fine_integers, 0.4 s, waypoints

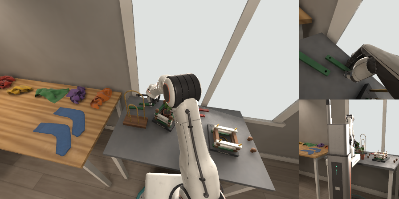R 751 181 22, -1 0 -100, 100 -1 -1, 15, tips 21 46 178, 30 83 179, 6 82 179, -18 79 173, -39 84 155. Base. Camera 23 161 791, 71 3 -70, 4 -100 0
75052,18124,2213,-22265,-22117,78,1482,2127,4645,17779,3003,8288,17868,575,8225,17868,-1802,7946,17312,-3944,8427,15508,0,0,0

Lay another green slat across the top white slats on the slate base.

75024,18092,2610,-22281,-22122,78,55,2329,7128,16900,2890,7200,17399,574,7784,17554,-1800,7754,17306,-3865,8094,15507,9,1,0
